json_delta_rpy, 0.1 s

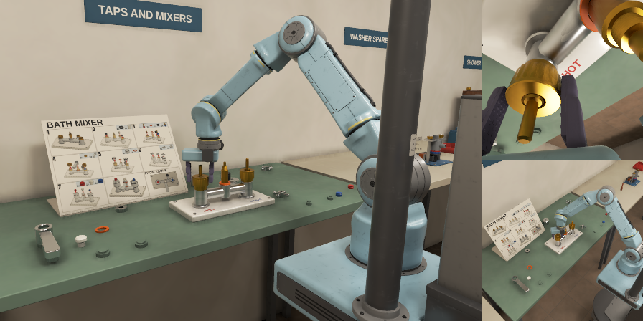R 561 150 106, 0 0 -100, -61 -79 -1, 54. Base. Camera -388 697 397, 80 -56 -21, -57 -82 1

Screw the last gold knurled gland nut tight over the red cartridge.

{}
